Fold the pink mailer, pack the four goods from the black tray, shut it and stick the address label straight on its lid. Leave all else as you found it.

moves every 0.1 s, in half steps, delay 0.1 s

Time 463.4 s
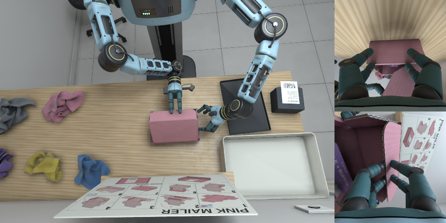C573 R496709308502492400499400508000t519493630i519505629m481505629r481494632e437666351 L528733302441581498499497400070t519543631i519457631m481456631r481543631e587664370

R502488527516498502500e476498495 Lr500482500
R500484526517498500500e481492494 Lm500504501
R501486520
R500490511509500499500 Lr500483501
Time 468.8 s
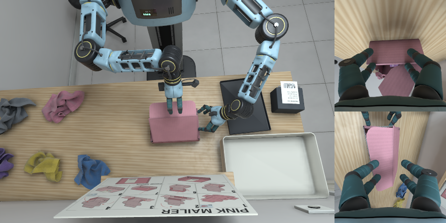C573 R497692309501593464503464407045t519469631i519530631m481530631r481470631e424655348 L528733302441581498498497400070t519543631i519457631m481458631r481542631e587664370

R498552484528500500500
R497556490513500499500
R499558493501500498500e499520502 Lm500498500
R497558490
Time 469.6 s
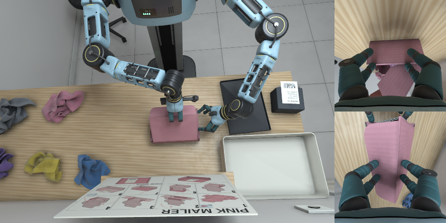C573 R497709304500598482503482402046t519469631i519530631m481530631r481468631e429662349 L528733302441581498499497400070t519543631i519457631m481458631r481543631e587664370

R497550512475500498500
R496546520464500498500t500503500i500496500m500496500r500505499
R497534518468500498500t500506499i500491499m500491499r500510498 Lm500496500
R497520512
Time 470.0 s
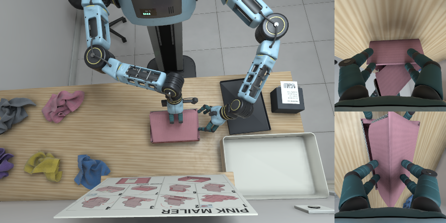C573 R497716305501596473503473404046t519468631i519530631m481530631r481468631e426665349 L528733302441581498498497400070t519543631i519457631m481458631r481543631e587664370

Ri500493499
hold
Rt500503500i500496499m500495499r500505499
Rt500502500i500497500m500497500r500503500
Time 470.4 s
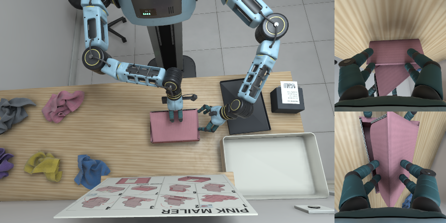C573 R497718307501594465502465406042t519470631i519528631m481528631r481470631e423666350 L528733302441581498499496400070t519543631i519457631m481456631r481543631e587664370

Rt500501500i500499500m500498500r500502500
Rt500501500m500499500r500501500
R497508503494500500500t500501500i500501500m500500499r500501500 Lm500498501
R496520509481500499500t500501500r500501500
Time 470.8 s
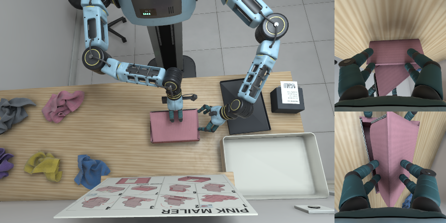C573 R497718307501593465502465407043t519469631i519529631m481529631r481469631e423667350 L528733302441581498499497400070t519543631i519457631m481456631r481543631e587664370

R497532514470500499500t500501500m500501500r500501500
R496540516464500498500 Lr500491502
R497536514468500498500i500498500m500498500r500502500e488514504 Lm500498500
R497524507479500498500t500502500i500497500m500497500r500503500
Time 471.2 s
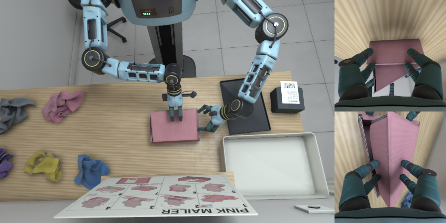C573 R496723309501587451502451413044t519469631i519530631m481530631r481469631e421669350 L528733302441581498498497400070t519543631i519457631m481457632r481543631e587664370

Rm500496500r500504500 Lr500491501
R498504499496500500500 Lm500499500
Rm500498500r500503500
Rt500501500i500499500m500499500r500502500
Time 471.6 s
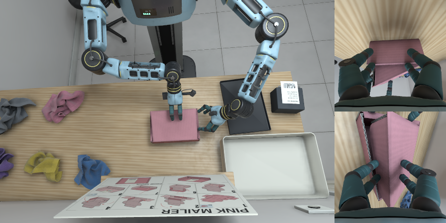C573 R496724309502584445502445416044t519469631i519529631m481529631r481469631e420670351 L528733302441581498499496400070t519543631i519457631m481456631r481543632e587664370

Rr500501500
hold
R498500499503500499500i500499500m500499500r500501500 L494514504t500493501i500506500m500504500r500491500
R497498503513500499500t500501500i500499500m500499500 L504490501508496497500t500487501i500512500m500511500r500488500
R496494509528500500500t500499500i500501500m500501500r500499500 L520464499508490497500t500488500r500489500
R497492514538500502500t500497500i500503500m500503500r500497500 L551446508509482504500t500488500i500512500m500511500
